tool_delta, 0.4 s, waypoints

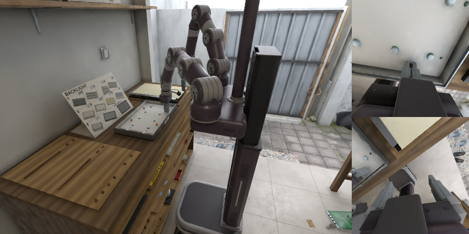R 86 485 1282, 0 100 -1, 68 1 73, 94. L -72 603 1153, -1 100 0, 31 1 95, 7. Base. Camera 637, -1 50 87, 100 1 0

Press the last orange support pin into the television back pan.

R500500500500500500500 L498499504500499500493 B500500500
